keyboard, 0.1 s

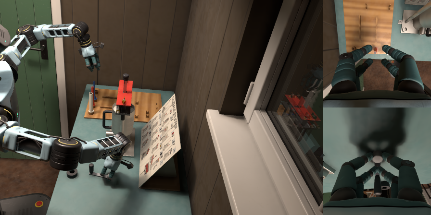R -115 1071 957, -25 97 4, -18 -1 -98, 14, tips 19 -14 130, 19 16 131, -19 5 130, -19 -5 130. L -264 804 1479, 34 94 3, 8 0 -100, 20, tips 19 18 131, 19 -18 131, -19 -18 131, -19 18 131. Base. Camera 1870, 7 57 82, 99 -13 0

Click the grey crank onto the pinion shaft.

R> a1 r2 w3 q2 l2 x14
